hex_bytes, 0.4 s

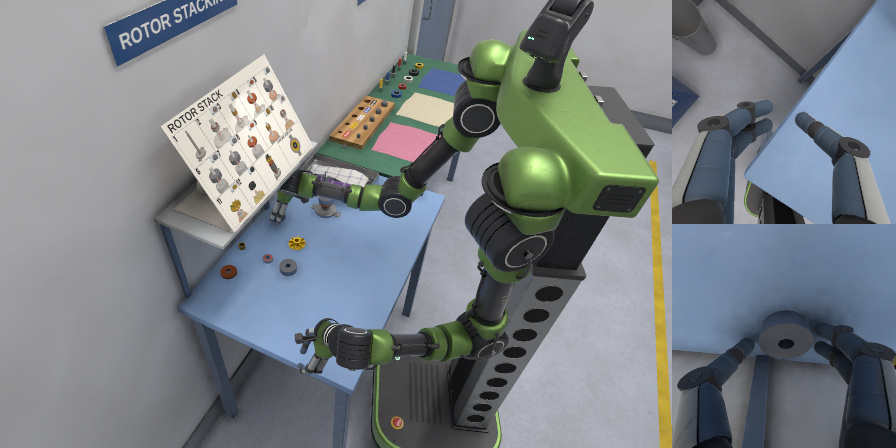R -190 1132 1213, -34 94 4, -13 0 -99, 66, tips 0 -42 146, 12 41 147, -12 42 147. L -55 1046 577, -47 88 4, -13 -12 98, 24, tips 0 21 146, 12 -20 147, -12 -20 146. Base. Camera 1153, 2 70 71, 100 -2 0

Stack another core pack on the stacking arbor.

8008008008008008008DE8008248008007DB8008007D37FF800800800800800800CF1800800800800800800800800800800800800
